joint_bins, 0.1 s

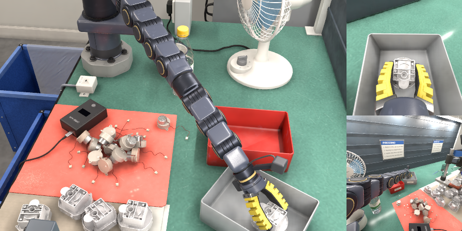R joints -41 36 2 0 -152 -9 -35, 552 494 42, 46 61 -64, 80 -60 0, 41. Camera 1007 341 724, -73 -9 -68, -12 99 0

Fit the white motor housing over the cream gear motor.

132 126 126 131 131 129 123 82
